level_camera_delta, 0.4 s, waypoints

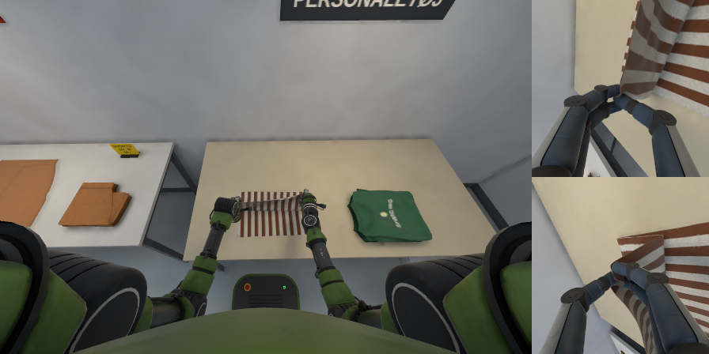R 198 890 437, 0 79 61, -14 60 -78, 0, tips 0 -7 143, 12 -2 144, -12 3 146. L -145 884 405, 0 69 72, 15 71 -69, 0, tips 0 1 141, 12 -6 145, -12 -2 143. Base. Head 0 57. Camera 1829, 0 84 54, 100 0 0

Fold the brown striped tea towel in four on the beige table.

R500451557500500500500t500526484i500482489m500477487 L501452554506500500500t500481488i500520489m500514491 B500500500 E499500
